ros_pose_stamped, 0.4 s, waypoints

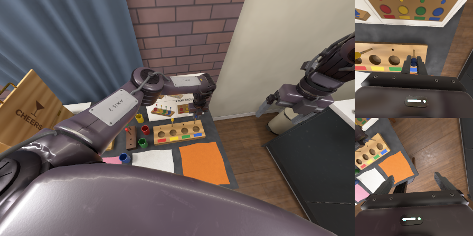R 438 -266 405, 0 0 -100, 0 -100 0, 110. L 573 7 112, 0 0 -100, 36 -93 0, 15. Base. Camera 125 16 752, 53 14 -84, 25 -97 0
right_pose: {position: {x: 0.4377, y: -0.2662, z: 0.4055}, orientation: {x: -1.000, y: 0.000, z: 0.001, w: 0.001}}
right_gripper: {position: 0.1100}
left_pose: {position: {x: 0.5733, y: 0.0071, z: 0.1117}, orientation: {x: -0.983, y: -0.182, z: 0.000, w: 0.002}}
left_gripper: {position: 0.0151}
base: {forward: 0.0000, left: 0.0000, turn_left: 0.000}

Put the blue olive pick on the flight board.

right_pose: {position: {x: 0.4377, y: -0.2665, z: 0.4054}, orientation: {x: -1.000, y: 0.000, z: 0.000, w: 0.001}}
left_pose: {position: {x: 0.5726, y: 0.0064, z: 0.1034}, orientation: {x: -0.983, y: -0.181, z: 0.000, w: 0.002}}
left_gripper: {position: 0.0092}
